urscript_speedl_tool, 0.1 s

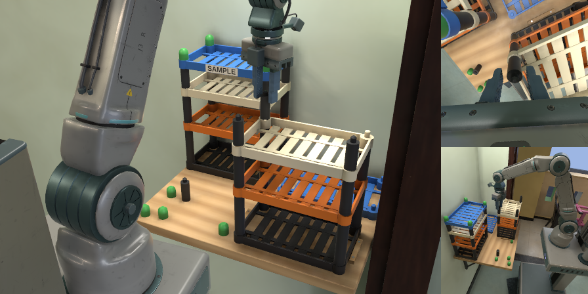R 89 405 993, -1 100 -1, 68 0 -74, 35. Base. Camera 1473, -1 47 88, 100 3 0

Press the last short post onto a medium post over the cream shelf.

speedl(in_tool([-0.062, -0.042, -0.075, -0.03, 0.08, 0.09]), a=5)
rq_move(174)
set_base([0.000, 0.000, 0.00])
